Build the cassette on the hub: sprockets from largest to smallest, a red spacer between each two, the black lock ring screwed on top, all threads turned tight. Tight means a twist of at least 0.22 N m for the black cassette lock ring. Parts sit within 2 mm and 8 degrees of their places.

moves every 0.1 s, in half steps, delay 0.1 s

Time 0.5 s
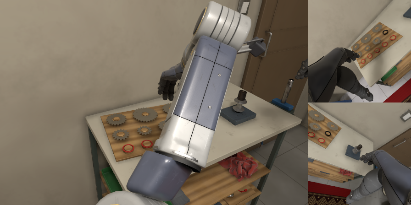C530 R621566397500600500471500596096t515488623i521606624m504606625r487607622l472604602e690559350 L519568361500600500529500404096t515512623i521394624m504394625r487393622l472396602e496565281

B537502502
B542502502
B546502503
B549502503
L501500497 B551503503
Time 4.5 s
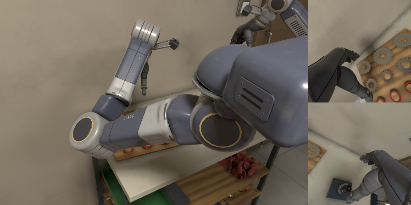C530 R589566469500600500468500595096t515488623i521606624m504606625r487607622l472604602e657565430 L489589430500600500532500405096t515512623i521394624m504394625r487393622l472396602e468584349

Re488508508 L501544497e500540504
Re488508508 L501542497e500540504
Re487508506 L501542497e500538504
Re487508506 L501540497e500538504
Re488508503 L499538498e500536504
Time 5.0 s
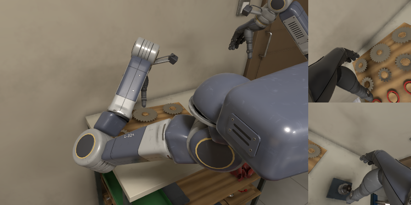C530 R589566469500600500468500595096t515488623i521606624m504606625r487607622l472604602e654568432 L489601430500600500532500405096t515512623i521394624m504394625r487393622l472396602e468596349

Re488506503 L502536499e499532503
Re490506503 L502534499e499530503
Re492504502 L501532497e501528502
Re492504502 L501528497e501524502
R501504497e494504501 L501524497e499520503
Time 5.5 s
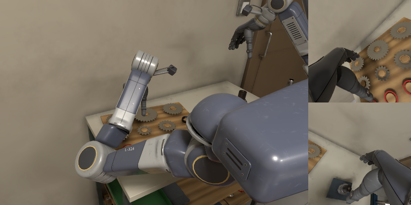C530 R589566469500600500468500595096t515488623i521606624m504606625r487607622l472604602e652570433 L489610430500600500532500405096t515512623i521394624m504394625r487393622l472396602e469606349

Re494504501 L501520497e499516503
L502514499e500510504
L502510499
hold
hold
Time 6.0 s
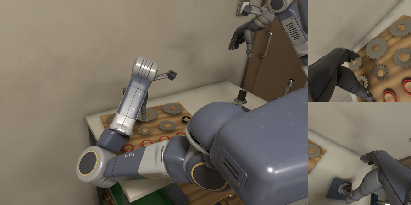C530 R589566469500600500468500595096t515488623i521606624m504606625r487607622l472604602e651571433 L489614430500600500532500405096t515512623i521394624m504394625r487393622l472396602e469610350

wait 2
Ri499500500m500490500r500497501
Ri497500500m500466493r500476499l501488505
Ri495500500m501445471r501442481l505457504
Ri495500500m502450457r502440455l507437481
Rm502472461r502461450l505449456
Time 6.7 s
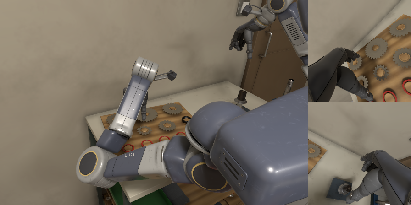C530 R589566469500600500468500595079t515488623i517605624m505560609r487563614l475576609e651571433 L490614430500600500532500405096t515512623i521394624m504394625r487393622l472396602e469610349

Rm501492479l503477458
Rm501497492r501499488
Rm500500495l500502493
Rm500500496r501500498l500501496
Rr500500496l500500496
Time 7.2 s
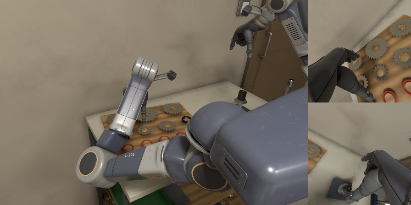C530 R589566469500600500468500595072t515488623i515605624m506543576r490540570l478539563e651571433 L490614430500600500532500405096t515512623i521394624m504394625r487393622l472396602e469610349

Lm500503500
Li498500500m500520498r500513502l500503502
Li496500500m500547483r500546492l502524507
Li495500500m502556459r502561468l506556494
Lm502540454r503550450l507561465
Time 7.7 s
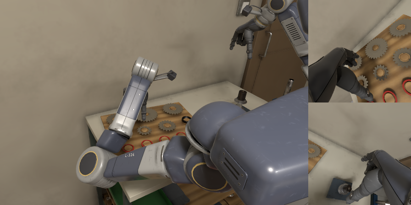C530 R589566469500600500468500595072t515488623i515605624m506544575r490540566l478539560e651571433 L490614430500600500532500405085t515512623i518395624m504429617r487424620l473410608e469610349

Li498500500m502516467r502522454l505538452
Lr501505475
Lm500501495r500500491l500499486
Lm500500498r500499497l500500496
Lm500500499r500500498l500500498
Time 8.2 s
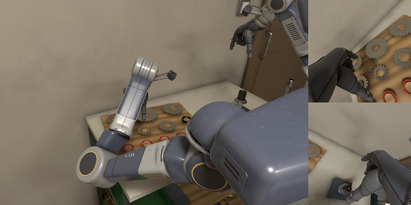C530 R589566469500600500468500595072t515488623i515605624m506544575r490540566l478539560e651571433 L490614430500600500532500405072t515512623i516395624m506457574r490460567l478461561e469610349

Lr500500499
R499502498t500505502i500490502 L500502500t500495501i500504501
R490510498t500512501i500483498e505492497 L495508509499502498500t500488501i500511501
R478522500t500511501i500484497e507488497 L491514518500506496500t500488501i500511501
R461538501499498503500t500511499i500487489e507488497 L485518529500516491500t500488499i499514495
R445554500496494506500t500509495i501488485e505490497 L481524538499524485500t500489493i500513488
R434564501494492510500t500512488i501489487e493514503 L480528543499526480500t500487485i501514483
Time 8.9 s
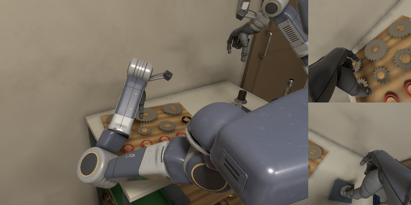C530 R584571469499600500467500595049t515500624i515586620m506544575r490540566l478539560e652570432 L488617434504600499526498404052t515499624i515408624m506456574r490460566l478461560e469611350

R428568501493492512500t500512484i501490493e474538510 L480528543501526479500t500489484i501510487
R426570502494490512500t501510487i501491498e461544512 L478528542502526481500t501490489i501510494
R425570500494490512500t501511493i501495500e465544510 L478526542502526481500t501488495i501510499
R425570500494490512500t501510497i501495500e457554507 L480526543500526482500i500505500
R428570501494492512500t501509499i500498500e453554505 L480526543500526482500t501491499i501505500
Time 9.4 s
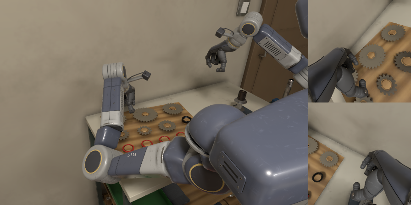C530 R563589469490599493459503591024t516518607i517569608m506544575r490540566l478539560e646578434 L482624446522597495500495400023t516481607i517428608m506456574r490460566l478461560e471612355

R428572501494492512500t500503499i501494498m500500498r500501498l500501499 L479530543501524484500t500502499i501503499
R426570502494490512500t500498500i500498500m500500499r500501500l501500500 L480532547502520486500t500496498i502510496m500500498r500500498l501500498
R426570502493490512500t500501500 L483542548t500501500i500502500m500500501r500499500l501500500
R428570501493492512500t501503500m500500501r500500501l500500501 L488548544t500498500m500500501r500500501
R427570500494492512500 L497548526500500500500i499500501m500500501r500500501
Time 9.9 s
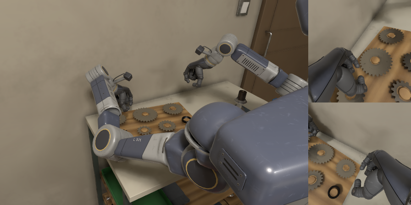C530 R542608470481597485451504587015t517524606i518565607m506543573r490540566l479539559e633592434 L477633460534593490480497402011t517473606i518437606m506456573r490460565l479461559e476605369

R427570500496490511500t500506498i501493497m500500499r500500498l500500499 L505544511t501491497i501509496m500500497r500500498l500500498
R428568501496492511500t500501500i500499500m500500501r500500499l501500500e450524488 L508532503t501499500i500499500m500500499r500500499l500500499
R428568501495494509500i500501500e447516487 L506520499m500500501r500500501l500500501
R436566500m500500501r500500501 Lt500503502r500500501l500500501
R446564499 L503502496r500500501
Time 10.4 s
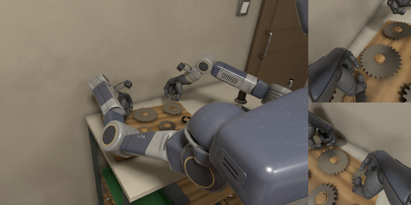C530 R520628471474594477443504582009t517529606i518564607m506543574r490540565l479539559e620600431 L477643464535593490480497402009t518470605i518436607m506457573r490460565l479461559e480606372

R463556498
R480548496
R490532498 L504500498
R497520499501500502500
hold
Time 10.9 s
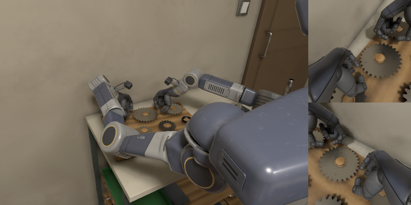C530 R511642470473594477443504582011t517528606i518565607m506543574r490540566l479539560e611604428 L477643464534593490480497402011t517471607i518434607m506457574r490460566l479461560e480606372

R502502499
hold
hold
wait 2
R505500497 L503500496
L505500496
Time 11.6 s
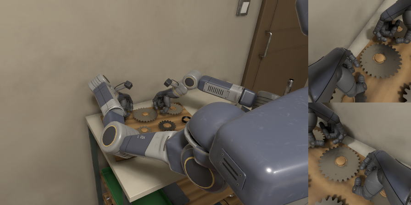C530 R510643470473594477443503582011t517528606i518565607m506543574r490540566l479539560e611605427 L477643464534593490480497402011t517471607i518434607m506457574r490460566l479461560e480606372

hold
hold
R504502498
R504506498 L504506498
R504512498497500499500 L504512498499500503500
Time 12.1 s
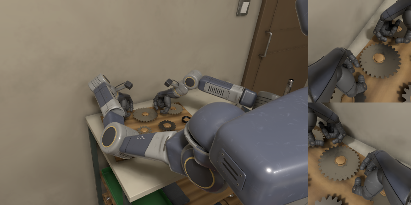C530 R511643470473594477443503582011t517528606i518565607m506543574r490540566l479539560e611605427 L478643463534593490480497402011t517471607i518434607m506457574r490460566l479461560e479606372

R504518498 L503518496
R504520498 L503520496
R504518498 L504516498
R501512497 L504510498
R496506495 L508506498
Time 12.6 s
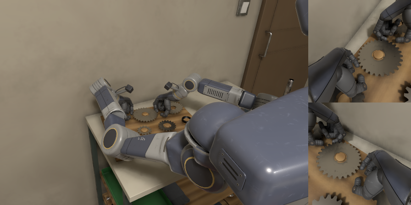C530 R511647470473593476443505582011t517528606i518565607m506543574r490540566l479539560e611607427 L478647463533594489480496402011t517472607i518434607m506457574r490460566l479461560e480608372

R490504494i500500501 L515504499
R486504493 L518504500
R486502493501502502500 L518504500502498499500i500500501
R488502494506512504500i499501501e500498500 L515502499508490498500
R492502493512522507500i499501501l499500500e510504502 L514502498514480498500e494540459
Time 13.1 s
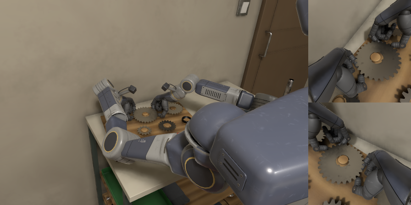C530 R508647470472593478445503583011t517528606i518565607m506543574r490540566l479539560e608606426 L481647464534594492482498402011t517471606i518435607m506457574r490460566l479461560e481610371

R492500493511526508500i499502501 L514502498513474498500
R492500493504526505500i500501500 L516502497504474500500i499500500
R493500495501526502500 L513502498502474499500t501501501
R496500495500524500500i500499499l501500500 L511502499502476499500i500500499
R498498496500514500500 L508498498500484500500
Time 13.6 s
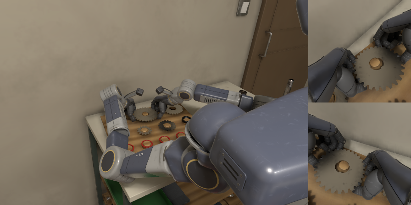C530 R505647469465593491467496594011t517528606i517566608m506543574r490540566l478539560e608608425 L483647464535594507506505400011t517471606i517434608m506457574r490460566l479461560e480619361

R498494496 L506494499t501501501
R498490496 L507492501
R498488496500500500500 L506490499t502501500i500500501
Rt502500500 L506492499
hold
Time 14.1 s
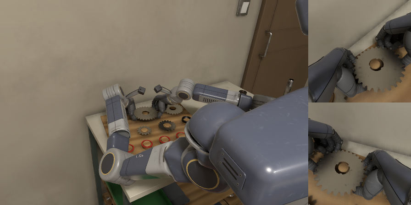C530 R505646469465593493471497596012t516528606i517566608m506543574r490540566l479539560e607607425 L483646464534594508510504401012t517473607i517434608m506457574r490460566l479461560e480620360

Lt502500500
Lt501499499
R498496496t502501500 L506496499i500501499
R500488496 L506488499
R500474496t503501500 L509476500t501499500
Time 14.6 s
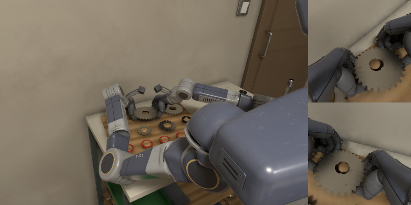C530 R505645469465593492471497596012t517528606i517566608m506543574r490540566l479539560e607607425 L483645464534594508510504401012t517472606i517434608m506457574r490460566l479461560e480620360

R510456497 L516456501
R521442499e515472517 L528440502
R541444503 L548442504e492476515
R560452505 L565452506
R569464505502500499500 L577464508t501498500
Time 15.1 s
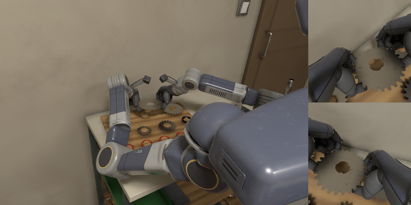C530 R512633470465593493471496596012t518528607i517566608m506543574r490540566l479539560e612603429 L490633465534594508510505401012t518472606i517434608m506457574r490460566l479461560e478617362

R573472505t501501500 L581470508
R573474505m499501501 L581472508503500501500
R573476505500498500500 L580474506
R575476504e561500502 L580474506e511486528
R575476504e561496502 L581472508e513480532
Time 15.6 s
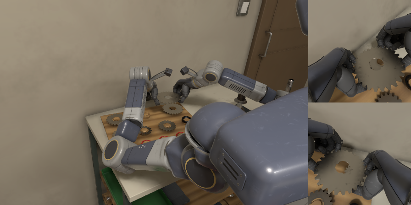C530 R532625472464593494471495596012t518528607i517566608m506544574r490540566l479539560e629605430 L510626467534594509511506401012t518472607i517434608m506457574r490460566l479461560e481616367

R573476505500500500500e556496497 L581474508e516482534
R573474505e555500494 L580474506503502501500t501498499
R575474504m501500500e554498492 L580474506
R573476505502498499500t501501499e553498490 L580474506
R573476505e552498488 L579474507
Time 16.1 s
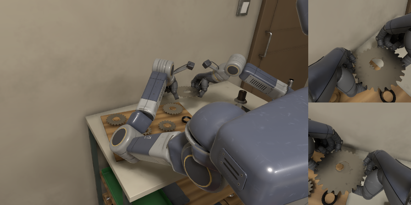C530 R552618474464593495471494596012t518528607i517566608m506544574r490540566l479539560e646606429 L531619469534594509510506401011t518471606i517434608m506456574r490460566l479461560e485612375

R573476505t500501499m500499500e549496487 L580474506t501499500
R573476505500500500500e549494486 L580476506
R575480504 L580478506503500501500t501500500
R575484504 L580482506
R575488504502498499500t501500500 L580486506
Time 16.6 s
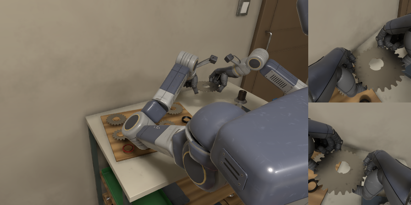C530 R573613476464593495472494596011t517529606i517566608m506543574r490540566l479539560e660606424 L551613472533594510510507401011t518471606i517434608m506457574r490460566l479461560e493606384

R575494504 L581492508
R577498503t501500501e543506470 L583496507t500500499
R577500503e543502470 L582498505
R575500504 L582498505503500501500
R576500506503500501500 L580498506e552476526
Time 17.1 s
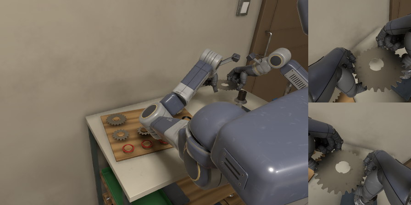C530 R595612478464593496471493596011t517528607i517566608m506543574r490540566l479539560e672609416 L573611474533594510510507401011t517472606i517435608m506457574r490460566l479461560e506602393

R576500506m500500501 L580498506t501500501e553474523
R571500504 L576498506e554476521
R563502503m500501501 L569502505
R545514501m500501500 L550514503
R526526499 L533526500
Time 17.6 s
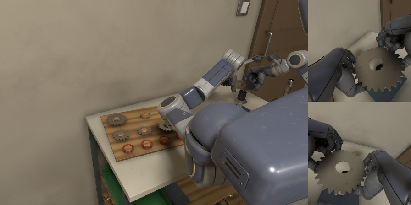C530 R614612481463593497472492596011t517528607i517566608m506544575r490540566l479539560e680612407 L593612476533594511510508401012t517472607i517435608m506457574r490460566l479461560e520597398

R510530497 L515530499
R501526497t501500499 L505526497
R496520497 L503518496
R496514495 L503512496503502501500
hold
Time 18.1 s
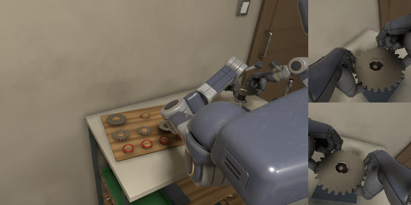C530 R617619481463593497472492596012t517528606i517566608m506544574r490540566l479539560e680616403 L595619477533594511510508401012t517472607i517435608m506457574r490460566l479461560e522600398

R496502495 L501500497500500500500i500499500
Rm499499501
R496500497
Lt501499499i500501500
R491496495502498499500 L500498496503500501500i500501500
R486492493504496498500t500501500 L499498494
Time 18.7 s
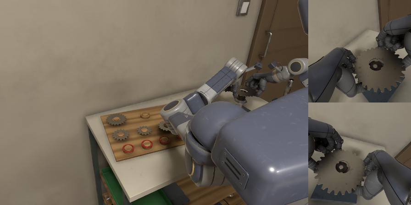C530 R617620481463593497472492596011t518528606i517566608m506543575r490540566l479539560e680617403 L595619477533594511509509401012t517472607i517434608m506456574r490460566l479461560e522601397

R486492493 L497496495
R488496494503498501500m501501500 L499496494503500501500
hold
R493500495
hold
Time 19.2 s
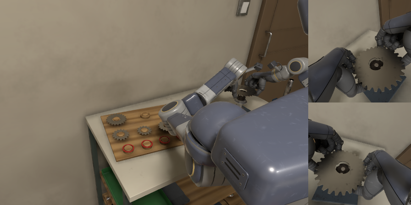C530 R616619481463593498471491595011t517528606i517566608m506544574r490540566l479539560e680617403 L594619476532594513510511401012t517472606i517434608m506457574r490460566l479461560e521602397

Lt501499501
R493500495t501500500
R495504494501502502500t501500501 L504502498500504504500
R495510494500504504500 L506504499499506507500t500498500
R495510494 L506504499
R493508495t502500500 L505506497
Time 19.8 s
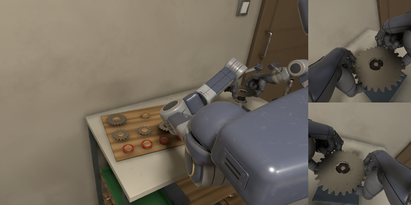C530 R616620480461592499473490596012t517528607i517566608m507544574r490540566l479539560e680619402 L594620477530595512507510401012t517472607i517434608m506457574r490460566l479461560e522601397

R493508495e504498498 L505508496
R493510495m499500501 L505508496t501499499i500501499m501500501
R493512495 L505512497
R493518495t501501499 L504518498
R493520495m500499501 L505520496
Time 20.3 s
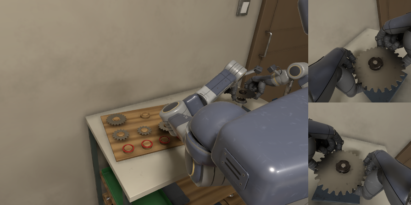C530 R616623480461592499474490596012t518528607i517566608m506544574r490540566l479539560e680620400 L594623477530595512507510401011t517472606i518435607m507457574r490460566l479461560e522602397

R493520495502498499500 L505518496
R494520496 L505518496t502499499
R494520496 L504518498m499500501
R493516495t500501500 L504516498i500500501
R493512495 L503512496
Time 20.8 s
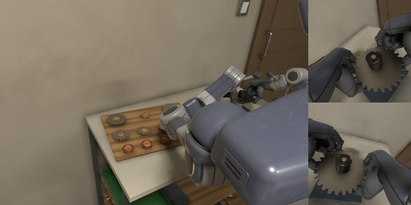C530 R616628480460592499473490596011t518528606i517566608m506543574r490540566l479539560e679623398 L594628477530595512507510401011t518471606i518435607m507456574r490460566l479461560e522605396

R498508496m500501500 L498506496t501500500
R506504499i500500501 L491500495m500500501e492494502
R512500501 L485498496
R517498503 L479498499t500500501
R520500504i500500499 L479500497t499501501m500500499
